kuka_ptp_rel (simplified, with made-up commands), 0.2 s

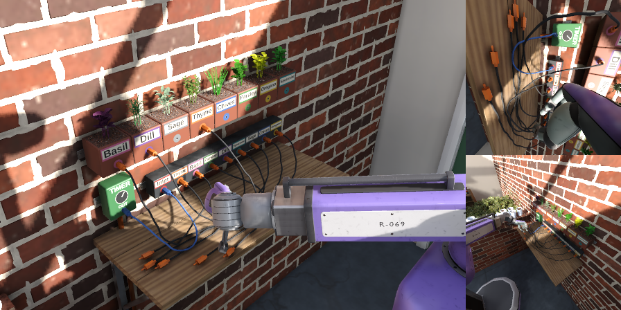R joints -32 80 44 -61 -72 21, 606 132 138, 4 -81 -59, 99 10 -7, 7, tips 15 29 122, 15 66 123, 6 36 87, -9 31 78, -18 33 70. Torso joints 709. Base. Camera -27 817 878, 58 -62 -53, -73 -68 0

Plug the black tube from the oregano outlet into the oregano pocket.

PTP_REL {A1 -2.17, A2 -3.57, A3 15.1, A4 -2.04, A5 -2.02, A6 6.49}
GRIP(7.0)
